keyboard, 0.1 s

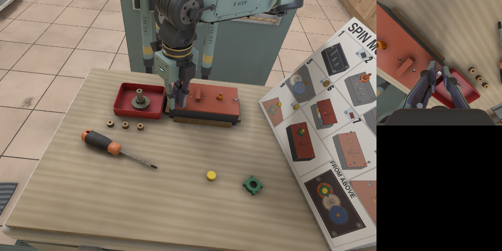R -3 437 436, 0 100 0, -75 0 -66, 14. Base. Camera 516, 5 78 63, 100 -7 0

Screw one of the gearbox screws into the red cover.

> w2 q13
